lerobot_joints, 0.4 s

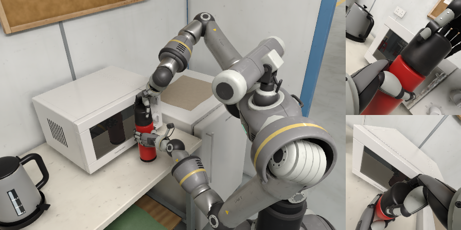R joints -7 125 24 133 71 -74 119, 532 -304 1046, 7 5 -100, 65 -76 1, 65, tips 26 4 105, 13 84 105, 0 79 105, -11 77 102, -24 79 90. L joints 43 -9 -62 92 -18 -33 118, 528 -321 947, 8 -98 -16, -100 -8 -1, 63, tips 14 -9 106, 17 -89 101, 3 -81 106, -11 -85 102, -24 -91 84. Torso joints 197. Camera 472 700 1648, -5 -85 -53, -100 9 -4
{"right_j1.pos": -6.7, "right_j2.pos": 125.4, "right_j3.pos": 24.0, "right_j4.pos": 133.2, "right_j5.pos": 71.3, "right_j6.pos": -74.2, "right_j7.pos": 119.3, "right_grip.pos": 80, "right_thumb_x.pos": 25.7, "right_thumb_y.pos": 4.3, "right_thumb_z.pos": 104.5, "right_index_x.pos": 13.4, "right_index_y.pos": 84.4, "right_index_z.pos": 105.1, "right_middle_x.pos": 0.0, "right_middle_y.pos": 78.6, "right_middle_z.pos": 105.0, "right_ring_x.pos": -10.7, "right_ring_y.pos": 77.4, "right_ring_z.pos": 102.2, "right_little_x.pos": -23.7, "right_little_y.pos": 79.5, "right_little_z.pos": 90.1, "left_j1.pos": 43.2, "left_j2.pos": -9.0, "left_j3.pos": -61.5, "left_j4.pos": 91.7, "left_j5.pos": -17.9, "left_j6.pos": -33.3, "left_j7.pos": 117.9, "left_grip.pos": 78, "left_thumb_x.pos": 14.3, "left_thumb_y.pos": -9.4, "left_thumb_z.pos": 106.4, "left_index_x.pos": 17.0, "left_index_y.pos": -89.3, "left_index_z.pos": 101.2, "left_middle_x.pos": 3.3, "left_middle_y.pos": -81.2, "left_middle_z.pos": 105.6, "left_ring_x.pos": -10.5, "left_ring_y.pos": -85.1, "left_ring_z.pos": 102.2, "left_little_x.pos": -23.9, "left_little_y.pos": -90.7, "left_little_z.pos": 83.9, "t1.pos": 196.6}

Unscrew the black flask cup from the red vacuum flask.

{"right_j1.pos": -2.3, "right_j2.pos": 118.1, "right_j3.pos": 19.9, "right_j4.pos": 134.6, "right_j5.pos": 66.4, "right_j6.pos": -66.3, "right_j7.pos": 101.3, "right_grip.pos": 64, "right_thumb_x.pos": 6.4, "right_thumb_y.pos": 51.4, "right_thumb_z.pos": 90.6, "right_index_x.pos": 17.6, "right_index_y.pos": 61.5, "right_index_z.pos": 108.2, "right_middle_x.pos": 5.3, "right_middle_y.pos": 62.6, "right_middle_z.pos": 104.0, "right_ring_x.pos": -10.4, "right_ring_y.pos": 78.1, "right_ring_z.pos": 102.2, "right_little_x.pos": -23.7, "right_little_y.pos": 79.5, "right_little_z.pos": 90.2, "left_j1.pos": 44.6, "left_j2.pos": -8.4, "left_j3.pos": -62.3, "left_j4.pos": 91.8, "left_j5.pos": -15.0, "left_j6.pos": -32.9, "left_j7.pos": 117.7, "left_grip.pos": 60, "left_thumb_x.pos": 11.3, "left_thumb_y.pos": -46.4, "left_thumb_z.pos": 99.4, "left_index_x.pos": 17.9, "left_index_y.pos": -80.4, "left_index_z.pos": 104.2, "left_middle_x.pos": 3.3, "left_middle_y.pos": -61.2, "left_middle_z.pos": 103.6, "left_ring_x.pos": -10.5, "left_ring_y.pos": -74.9, "left_ring_z.pos": 103.8, "left_little_x.pos": -22.9, "left_little_y.pos": -86.7, "left_little_z.pos": 85.9, "t1.pos": 196.1}
